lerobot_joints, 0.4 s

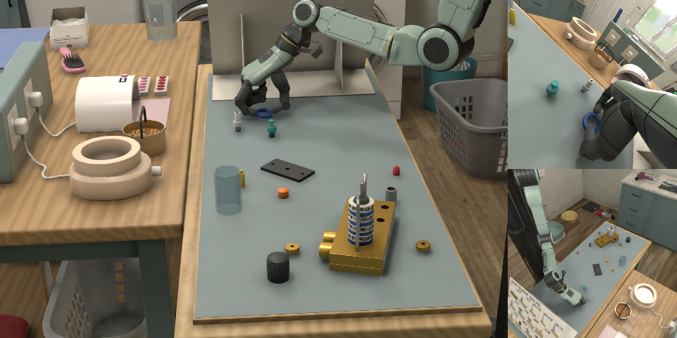R joints 53 11 88 27 -74 -50, 481 -360 25, 0 0 -100, 100 -9 0, 21, tips 22 28 129, 23 83 130, 8 52 82, -13 49 73. Torso joints 793. Base. Camera 1059 1447 808, -26 -86 -44, -95 31 -3
{"j1.pos": 53.0, "j2.pos": 11.4, "j3.pos": 88.0, "j4.pos": 27.5, "j5.pos": -74.2, "j6.pos": -49.5, "grip.pos": 18, "thumb_x.pos": 22.3, "thumb_y.pos": 27.9, "thumb_z.pos": 129.0, "index_x.pos": 23.1, "index_y.pos": 83.0, "index_z.pos": 130.2, "middle_x.pos": 8.2, "middle_y.pos": 52.5, "middle_z.pos": 81.8, "ring_x.pos": -13.5, "ring_y.pos": 49.3, "ring_z.pos": 73.4, "t1.pos": 792.5, "forward.pos": 0.0, "left.pos": 0.0, "turn_left.pos": 0.0}

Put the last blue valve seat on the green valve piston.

{"j1.pos": 47.8, "j2.pos": 5.9, "j3.pos": 104.0, "j4.pos": 24.2, "j5.pos": -81.5, "j6.pos": -39.5, "grip.pos": 5, "thumb_x.pos": 23.3, "thumb_y.pos": 33.8, "thumb_z.pos": 127.1, "index_x.pos": 23.7, "index_y.pos": 75.8, "index_z.pos": 128.3, "middle_x.pos": 8.2, "middle_y.pos": 53.5, "middle_z.pos": 78.6, "ring_x.pos": -13.5, "ring_y.pos": 51.2, "ring_z.pos": 68.5, "t1.pos": 792.6, "forward.pos": -0.1, "left.pos": 0.0, "turn_left.pos": 0.0}
